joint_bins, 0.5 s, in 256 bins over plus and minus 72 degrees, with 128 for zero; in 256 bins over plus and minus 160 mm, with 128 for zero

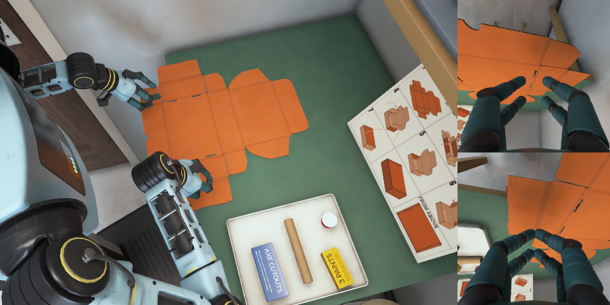R joints 29 37 -80 131 11 -91 1, 320 -66 82, 41 5 -91, 11 99 11, 0, tips 18 -5 130, 19 8 130, -19 7 130, -19 -7 130. L joints -47 23 3 140 12 -56 -80, 330 254 78, 58 -8 -81, 14 99 0, 24, tips 18 21 131, 19 -20 131, -19 -20 131, -19 21 131. Torso joints 763. Base. Camera 240 -383 901, 20 38 -90, 84 -54 -4

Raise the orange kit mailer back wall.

126 142 150 119 172 158 122 0 128 128 128 128 128 128 128 128 128 128 128 128 128 116 104 113 105 160 121 85 128 127 128 128 128 128 128 129 128 128 126 128 128 128 128 128
